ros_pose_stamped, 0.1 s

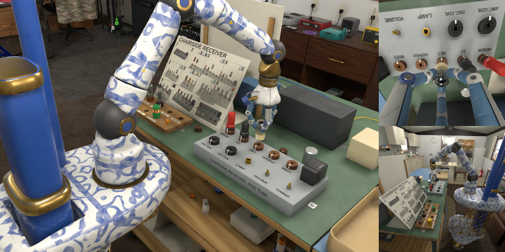R 513 -123 940, -1 -1 -100, 58 82 -1, 21, tips 0 -19 146, 16 9 146, -16 9 146. Base. Camera -355 -711 1528, 59 63 -51, 74 -67 3
pose: {position: {x: 0.5129, y: -0.1232, z: 0.9400}, orientation: {x: -0.303, y: -0.953, z: 0.004, w: 0.002}}
gripper: {position: 0.0212}
thumb: {thumb_x: 0.0000, thumb_y: -0.0186, thumb_z: 0.1461}
index: {index_x: 0.0160, index_y: 0.0093, index_z: 0.1463}
middle: {middle_x: -0.0164, middle_y: 0.0091, middle_z: 0.1462}
base: {forward: 0.0000, left: 0.0000, turn_left: 0.000}

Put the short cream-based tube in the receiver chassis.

pose: {position: {x: 0.5132, y: -0.1229, z: 0.9365}, orientation: {x: -0.303, y: -0.953, z: 0.004, w: 0.002}}
gripper: {position: 0.0068}
thumb: {thumb_x: 0.0000, thumb_y: -0.0034, thumb_z: 0.1387}
index: {index_x: -0.0060, index_y: -0.0008, index_z: 0.1343}
middle: {middle_x: 0.0056, middle_y: 0.0001, middle_z: 0.1352}
base: {forward: 0.0001, left: -0.0001, turn_left: 0.000}
